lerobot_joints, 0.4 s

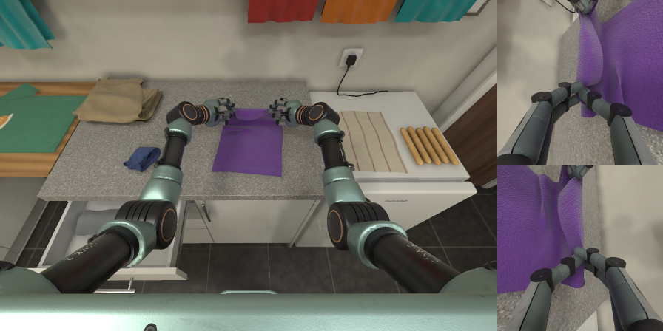R joints 34 -3 61 39 -49 -29, 752 -93 254, 69 51 -52, 60 0 80, 0, tips 0 -4 145, 12 -1 145, -12 10 147. L joints 34 -6 60 36 -48 -28, 754 67 255, 68 -52 -52, -60 0 -80, 0, tips 0 7 145, 12 -3 146, -12 -6 147. Torso joints 840. Base. Head 0 56. Camera 124 0 829, 56 0 -83, 0 -100 0
{"right_j1.pos": 33.8, "right_j2.pos": -2.8, "right_j3.pos": 60.8, "right_j4.pos": 38.7, "right_j5.pos": -49.2, "right_j6.pos": -28.5, "right_grip.pos": 0, "right_thumb_x.pos": 0.0, "right_thumb_y.pos": -4.0, "right_thumb_z.pos": 145.0, "right_index_x.pos": 11.5, "right_index_y.pos": -0.8, "right_index_z.pos": 144.9, "right_middle_x.pos": -11.5, "right_middle_y.pos": 10.4, "right_middle_z.pos": 147.4, "left_j1.pos": 34.5, "left_j2.pos": -5.6, "left_j3.pos": 59.7, "left_j4.pos": 35.8, "left_j5.pos": -48.1, "left_j6.pos": -27.9, "left_grip.pos": 0, "left_thumb_x.pos": 0.0, "left_thumb_y.pos": 6.6, "left_thumb_z.pos": 145.4, "left_index_x.pos": 11.5, "left_index_y.pos": -3.3, "left_index_z.pos": 145.7, "left_middle_x.pos": -11.5, "left_middle_y.pos": -6.4, "left_middle_z.pos": 147.0, "t1.pos": 840.2, "forward.pos": 0.0, "left.pos": 0.0, "turn_left.pos": 0.0, "pan.pos": 0.0, "tilt.pos": 56.1}

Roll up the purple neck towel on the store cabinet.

{"right_j1.pos": 33.5, "right_j2.pos": -2.9, "right_j3.pos": 61.5, "right_j4.pos": 38.5, "right_j5.pos": -49.4, "right_j6.pos": -28.3, "right_grip.pos": 0, "right_thumb_x.pos": 0.0, "right_thumb_y.pos": 9.4, "right_thumb_z.pos": 138.1, "right_index_x.pos": 11.5, "right_index_y.pos": -7.9, "right_index_z.pos": 141.2, "right_middle_x.pos": -11.5, "right_middle_y.pos": -3.3, "right_middle_z.pos": 141.2, "left_j1.pos": 33.9, "left_j2.pos": -5.6, "left_j3.pos": 60.6, "left_j4.pos": 36.0, "left_j5.pos": -48.1, "left_j6.pos": -28.0, "left_grip.pos": 0, "left_thumb_x.pos": 0.0, "left_thumb_y.pos": -8.4, "left_thumb_z.pos": 137.5, "left_index_x.pos": 11.5, "left_index_y.pos": 6.2, "left_index_z.pos": 140.7, "left_middle_x.pos": -11.5, "left_middle_y.pos": 6.7, "left_middle_z.pos": 140.9, "t1.pos": 840.2, "forward.pos": 50.3, "left.pos": -7.0, "turn_left.pos": 0.1, "pan.pos": 0.0, "tilt.pos": 56.1}
